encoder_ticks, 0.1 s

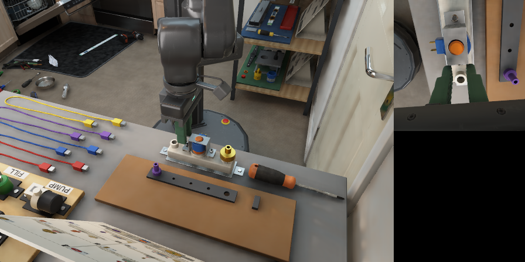R joints 18 52 74 1 54 112, 587 -235 75, 0 1 -100, 77 -64 0, 18. Torso joints 470. Camera 1055 -367 527, -70 24 -67, 33 94 0
2249,2644,2887,2054,2658,3320,18,470

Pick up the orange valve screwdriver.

2232,2630,2866,2102,2676,3311,52,470
